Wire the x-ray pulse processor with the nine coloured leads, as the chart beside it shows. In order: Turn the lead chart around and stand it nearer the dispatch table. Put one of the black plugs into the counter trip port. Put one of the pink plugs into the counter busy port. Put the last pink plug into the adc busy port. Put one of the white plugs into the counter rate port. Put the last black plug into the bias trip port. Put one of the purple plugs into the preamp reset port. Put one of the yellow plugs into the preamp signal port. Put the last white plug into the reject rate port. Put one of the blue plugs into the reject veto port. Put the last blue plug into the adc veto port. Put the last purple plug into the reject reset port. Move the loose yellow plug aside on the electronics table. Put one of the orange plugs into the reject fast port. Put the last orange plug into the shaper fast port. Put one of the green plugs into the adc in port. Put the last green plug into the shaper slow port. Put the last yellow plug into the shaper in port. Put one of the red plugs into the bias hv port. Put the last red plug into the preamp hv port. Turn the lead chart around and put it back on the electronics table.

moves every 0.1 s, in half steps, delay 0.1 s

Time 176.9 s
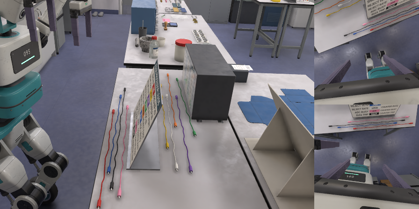C529 R396588526500600500483500401128e351550473 L420608578500600500483500401128e390559644

hold
R500494500 L500496500
R500482500e500482500 L500482500e500482500
R500468500e500464498 L500466500e500464500
R498456500e500456500 L500454500e500456500
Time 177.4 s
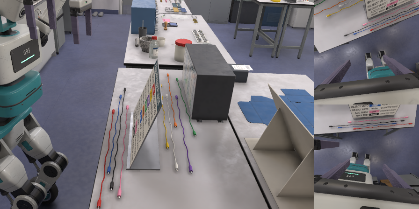C529 R397585526500600500483500401128e351549473 L420605578500600500483500401128e389558644

R500448500e500458504 L500448500e500456496
R500450500e500458504 L500452500e500458498
R500458500e500460500 L500460500e500460500
R500462500e500460500 L500462500e500460500
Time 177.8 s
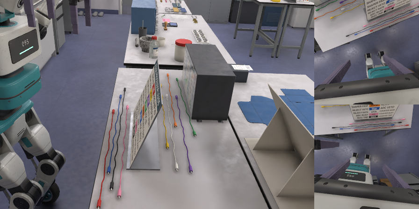C529 R396574525500600500483500401128e351539473 L420594578500600500483500401128e389548644

R500464500e500460498 L500462500e500460500
R500470500e500460496 L500470500e500462504
Re499474494 L500486500e502476504
R500498500
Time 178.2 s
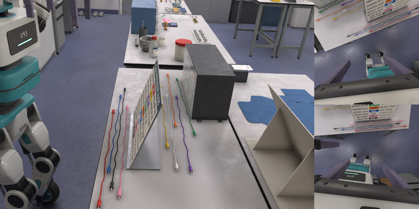C529 R396567526500600500483500401128e351530473 L420587578500600500483500401128e389539644

hold
hold
hold
hold
B504500502
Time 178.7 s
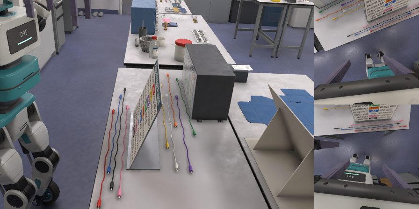C529 R396567526500600500483500401128e351529472 L420587578500600500483500401128e390538644

B514500505
B526500510
B536500514
B545501518
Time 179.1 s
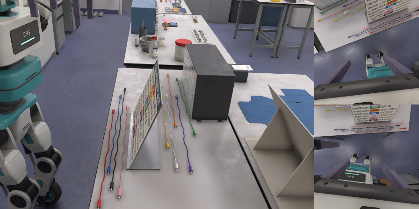C529 R402567526501600500485500401128e358529472 L424587578500600500484500401128e394538644

B553501521
R502500502 B559501523
B563502525
B564502525
